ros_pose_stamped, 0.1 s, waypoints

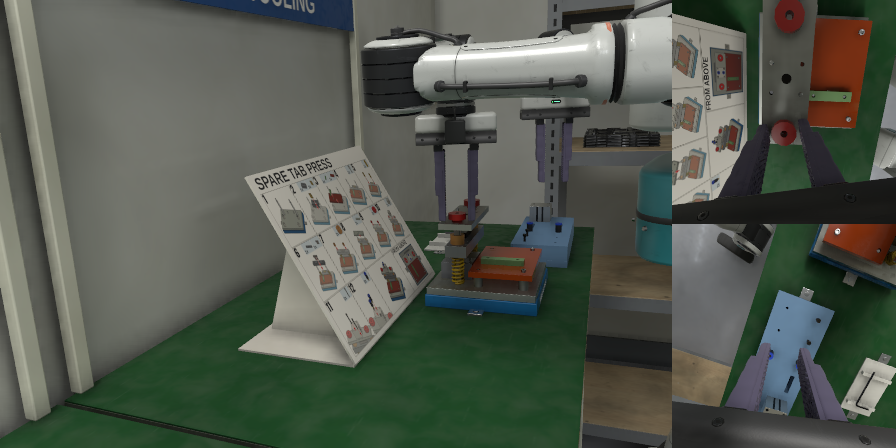R 359 -301 177, 0 0 -100, 91 42 0, 34. L 419 31 160, 0 0 -100, -92 -40 0, 37. Base. Camera -11 934 370, 59 -78 -22, -80 -60 -6
right_pose: {position: {x: 0.3595, y: -0.3006, z: 0.1768}, orientation: {x: -0.541, y: -0.841, z: 0.001, w: 0.000}}
right_gripper: {position: 0.0342}
left_pose: {position: {x: 0.4186, y: 0.0309, z: 0.1597}, orientation: {x: -0.836, y: 0.548, z: -0.001, w: 0.000}}
left_gripper: {position: 0.0366}
base: {forward: 0.0000, left: 0.0000, turn_left: 0.000}

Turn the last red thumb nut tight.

right_pose: {position: {x: 0.3597, y: -0.3005, z: 0.1766}, orientation: {x: -0.540, y: -0.841, z: 0.000, w: -0.004}}
left_pose: {position: {x: 0.4188, y: 0.0306, z: 0.1607}, orientation: {x: -0.838, y: 0.546, z: -0.001, w: 0.000}}
left_gripper: {position: 0.0327}
base: {forward: -0.0001, left: 0.0003, turn_left: 0.001}
